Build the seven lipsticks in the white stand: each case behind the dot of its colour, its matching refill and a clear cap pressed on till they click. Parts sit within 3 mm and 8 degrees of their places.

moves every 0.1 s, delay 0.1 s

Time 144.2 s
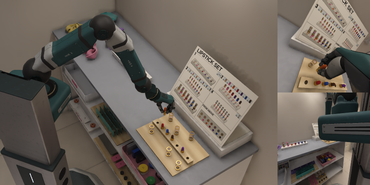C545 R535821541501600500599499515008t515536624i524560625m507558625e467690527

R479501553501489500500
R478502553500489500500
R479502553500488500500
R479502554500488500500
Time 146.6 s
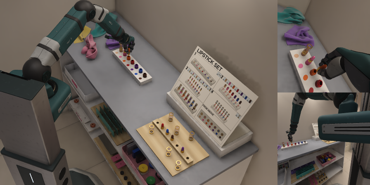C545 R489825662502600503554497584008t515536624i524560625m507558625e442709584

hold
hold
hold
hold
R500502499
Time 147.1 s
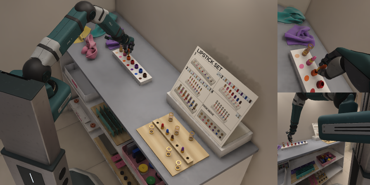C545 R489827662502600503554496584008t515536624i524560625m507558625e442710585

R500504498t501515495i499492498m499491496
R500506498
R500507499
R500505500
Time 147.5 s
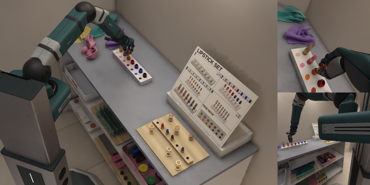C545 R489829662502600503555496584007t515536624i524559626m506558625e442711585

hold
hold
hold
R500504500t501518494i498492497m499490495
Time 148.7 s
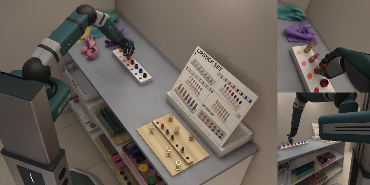C545 R489833662503600504555495584006t515537624i524559625m505557624e443716586

hold
R500505499t501513495i499494498m500494497
R500501499t500499500i500499500m500499500
R500499499t500498500i500502500m500502500
R500497499t500496500i500504500m500504500
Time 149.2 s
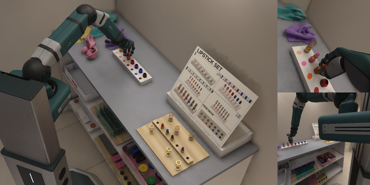C545 R489833662503600504555495584008t516536624i524559625m505558625e443715586

R500492500t500494500i500506500m500506500
R500486500t500494500i500505500m501506500
R500476500t500497500i500501500m501503500
R501469497
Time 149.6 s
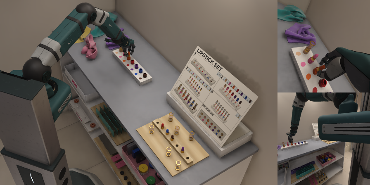C545 R489830662503600503555496584020t515530624i524565625m505564625e443712585

R506468483500502500500
R512473467500505500500
R516483455500507501500
R518493450499508501500
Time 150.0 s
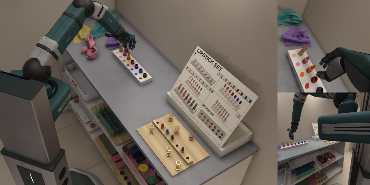C545 R491817655503600504557495582021t515529624i524565625m506565625e442700580

R519500448499508501500
R519503448499509500500
R520504448499509500500
R520504447499509501500
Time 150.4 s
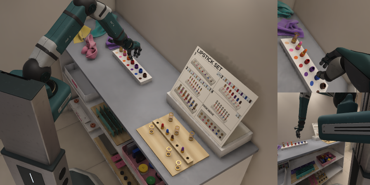C545 R498816634503600503567496574021t515529624i524565625m506565625e446693571

R520504448499510501500
R519504447499510500500
R520504447499510500500
R520504447499510500500
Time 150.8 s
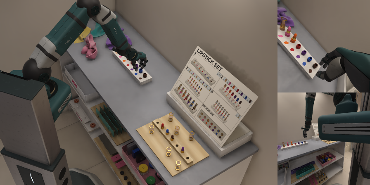C545 R504818615502600502575497566021t515529624i524565625m506565625e451689562

R519505448499511501500
R519504447499511501500
R520504447499511500500
R520504446500511500500
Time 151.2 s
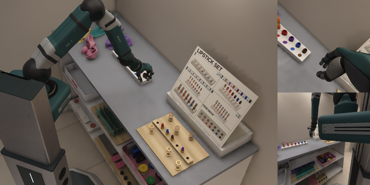C545 R512819591501600501586498552021t515529624i524565625m506565625e457688553

R520504446500512500500
R519504446499512501500
R519504446499512501500
R519504447499512500500
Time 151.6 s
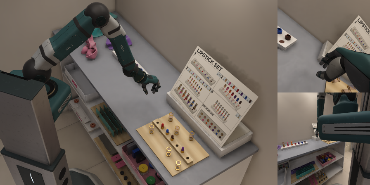C545 R520821569501600501593499536021t515529624i524565625m506565625e462688542

R519504447500512500500
R519505446499512500500
R519505446499511500500
R518505448499511500500
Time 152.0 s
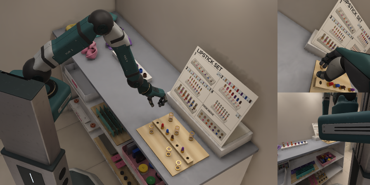C545 R527823548500600500598499520021t515529624i524565625m506565625e466689531

R515506456500509500500
R511508466500507500500
R507509479500504500500
R503509490
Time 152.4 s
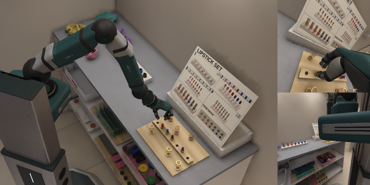C545 R533826530500600500600500506021t515529624i524565625m506565625e470692522

R501506496
hold
R500500499500500500500
hold
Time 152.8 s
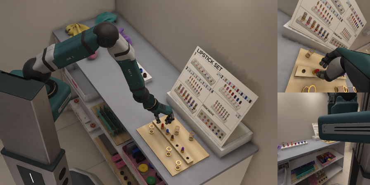C545 R534828528500600500600500505021t515529624i524565625m506565625e471695521

hold
R500509501
R500518501
R500522501
R501520500
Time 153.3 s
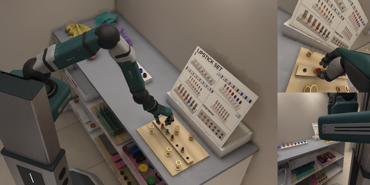C545 R534831528500600500600500505021t515529624i524565625m506565625e473698521

R500514500
R499509500
hold
hold
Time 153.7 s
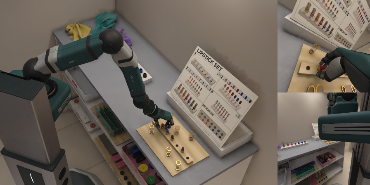C545 R534838528500600500600500505021t515529624i524565625m506565625e475703521

hold
R500500500t500506500i500496500m500496500
hold
Rt500505500i500495500m500496500
Rt500505500i500495500m500496500
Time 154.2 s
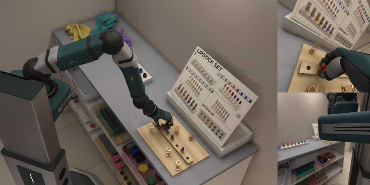C545 R534838528500600500600500505014t515533624i524562625m506562625e476703521

Rt499500500i500495500m500496501
Rt500501499i499499500m500501500
Rt501508498i499498499m500499499
Rt502515495i499496498m500496497
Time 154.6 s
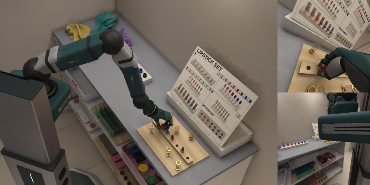C545 R534838528500600500600500505011t515533625i524558626m506559626e475703521

Rt502517494i498493497m500493497
Ri498492497
R501497500t501514495i498491497
R501492500
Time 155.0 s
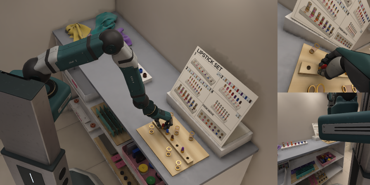C545 R534839528500600500600500505008t516537624i524559625m506560625e476703521

R500485502
R498479505500499500500
R495480515500497500500
R490488530500493500500
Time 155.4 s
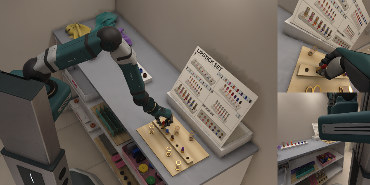C545 R534833529500600500600500505008t515537624i524559625m506560625e473698522

R486495543500491500500
R484497550500489500500
R482498552500488500500
R482498553500488499500
